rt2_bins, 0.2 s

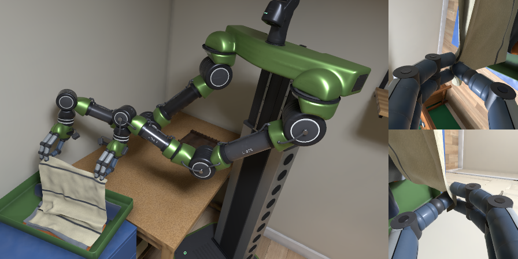R 752 -354 253, 66 46 -59, 48 33 81, 0, tips 0 -7 146, 12 5 147, -12 4 146. L 603 -164 253, 69 42 -59, -48 -33 -81, 0, tips 0 7 146, 12 -6 147, -12 -5 147. Base. Camera 798 576 939, -54 -66 -52, -82 56 13

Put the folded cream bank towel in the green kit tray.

0 123 124 122 127 129 128 255 128 128 128 128 128 128 128 128 128 123 124 123 126 130 128 255 128 128 128 128 128 128 128 128 128 128 128 128
